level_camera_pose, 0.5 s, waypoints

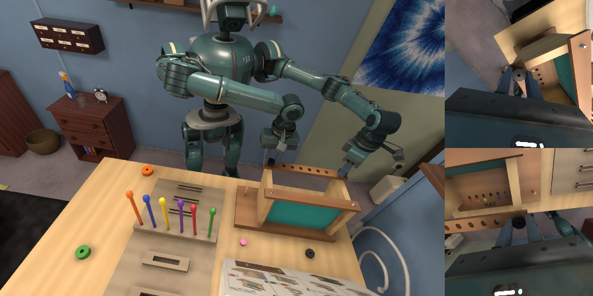R 214 496 477, 0 100 -1, -100 0 2, 27. L 463 498 448, 0 100 1, -72 0 -69, 28. Base. Camera 719, 6 69 72, 100 -9 0
R553624369500600499400500502027 L616625362500600501428500431028 B500500500

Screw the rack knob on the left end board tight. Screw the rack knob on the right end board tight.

R553624369500600500414500551001 L616624362500600501428500431001
